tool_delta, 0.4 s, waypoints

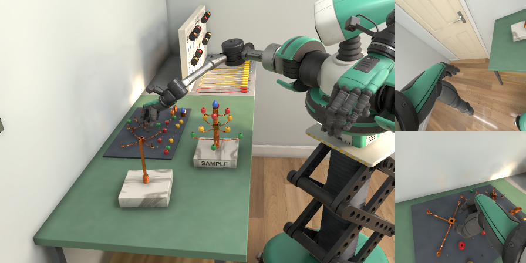R -245 651 1273, -37 89 -26, -59 -1 81, 16, tips 15 25 124, 16 70 125, 7 43 74, -10 40 66, -21 39 59. L 291 350 673, 0 100 0, 86 0 51, 96, tips 15 12 123, 21 -106 124, 4 -106 125, -13 -107 122, -28 -104 102. Base. Camera 1537, -3 47 88, 100 6 0

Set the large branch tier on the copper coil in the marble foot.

R498501540501501500501t500501500i500500500m500500500l500500500 L500500500 B500500500
